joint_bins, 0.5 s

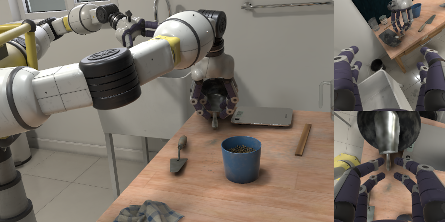R joints 98 10 -89 68 -78 81 -112, 821 52 81, 4 25 -97, 98 -17 -1, 30, tips 30 -28 235, 29 28 234, -29 28 234, -29 -28 235. L joints 48 94 -33 133 -80 38 -113, 631 395 247, 67 -56 -49, -74 -55 -37, 202, tips 29 117 235, 29 -117 235, -29 -117 235, -29 117 234. Torso joints 442. Camera 654 -1218 583, -1 93 -36, 99 -3 -10

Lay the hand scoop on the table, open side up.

121 134 130 137 125 116 130 38 128 128 128 128 128 128 128 128 128 128 128 128 128 128 128 128 128 128 128 255 128 128 128 128 128 128 128 128 128 128 128 128 128
